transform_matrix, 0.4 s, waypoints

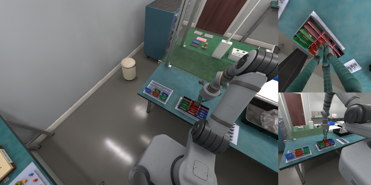R 554 32 851, 0 0 -100, 100 0 0, 5. Base. Camera -2 207 1584, 45 30 -84, 56 -83 0
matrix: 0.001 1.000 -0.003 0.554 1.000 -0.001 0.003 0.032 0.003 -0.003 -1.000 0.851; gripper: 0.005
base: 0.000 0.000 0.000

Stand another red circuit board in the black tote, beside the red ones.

matrix: 0.002 1.000 0.001 0.553 1.000 -0.002 0.004 0.032 0.004 0.001 -1.000 0.841; gripper: 0.000
